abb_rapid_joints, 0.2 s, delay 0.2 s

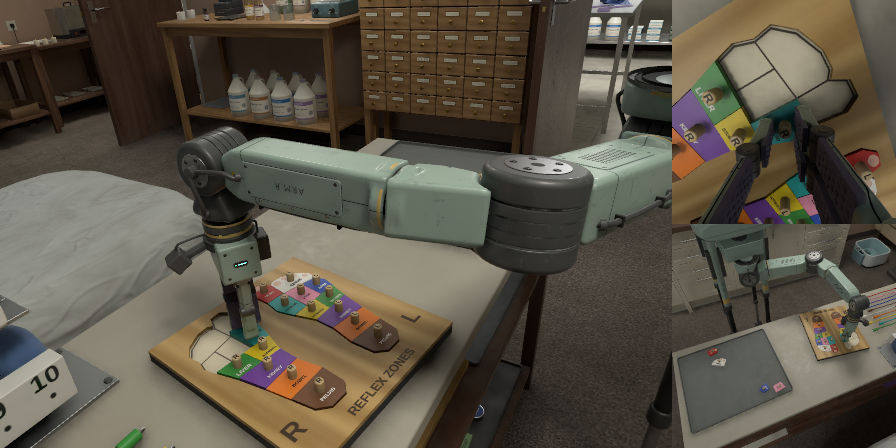R joints -74 98 91 78 82 91 -55, 720 340 45, 0 0 -100, 78 -63 0, 20. Torso joints 569. Base. Camera 313 778 503, 43 -77 -47, -89 -46 -7
MoveAbsJ [-73.9,98.3,90.6,78.2,81.7,91.2,-55.2], vmax, fine, tool0;
g_MoveTo 19.9;
Set_torso [568.8];
Set_base [0.0,0.0,0.0];

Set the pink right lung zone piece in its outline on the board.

MoveAbsJ [-73.2,100.5,89.0,79.2,79.8,93.0,-58.7], vmax, fine, tool0;
g_MoveTo 23.9;
Set_base [-0.1,-0.1,0.0];
